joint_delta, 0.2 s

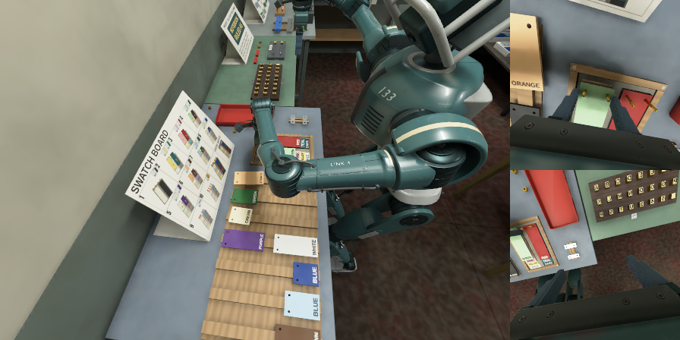R joints 124 80 -92 114 -70 116 -141, 333 -377 1088, 0 0 -100, -1 -100 0, 110. L joints 79 8 -91 84 -100 87 76, 442 -34 833, 0 0 -100, -1 -100 0, 57. Torso joints 344. Base. Camera 361 584 1515, 12 -60 -79, -99 -13 -5

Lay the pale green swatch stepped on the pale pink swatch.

L495500497497496495499489 B500500500
